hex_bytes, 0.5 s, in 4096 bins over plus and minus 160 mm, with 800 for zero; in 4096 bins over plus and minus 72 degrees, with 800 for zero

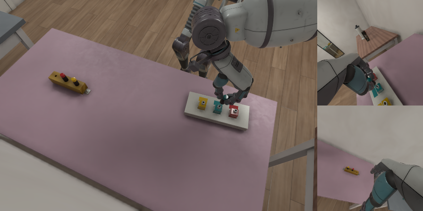R -320 239 743, 0 100 0, -60 0 -80, 119, tips 21 -14 152, 30 130 154, 6 130 155. L 221 526 317, 1 100 -1, -92 1 39, 7, tips 21 -45 153, 34 -72 154, 9 -73 154. Camera 648, -1 88 48, 100 1 0

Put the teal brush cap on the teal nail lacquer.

7FF80080080080080000080080080080080080080080080080281287E816800805FFF7FE81080E800800800800800800
